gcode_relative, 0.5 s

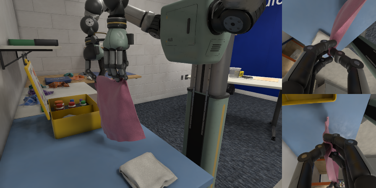R 484 -123 278, -3 23 -97, -100 -4 2, 0, tips 0 -8 145, 23 -3 143, 0 8 149, -23 -5 144. L 471 88 321, 0 1 -100, -79 -61 0, 0, tips 0 11 143, 23 8 143, 0 -7 149, -23 4 143. Base. Camera 676 580 412, -49 -83 -28, -86 51 1

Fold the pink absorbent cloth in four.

T1 G91 G1 X1.1 Y-6.6 Z20.9 A-9.4 B-1.3 C-1.4 S0.0
T2 G91 G1 X8.8 Y-5.3 Z-14.9 A0.1 B-0.3 C-7.5 S0.2
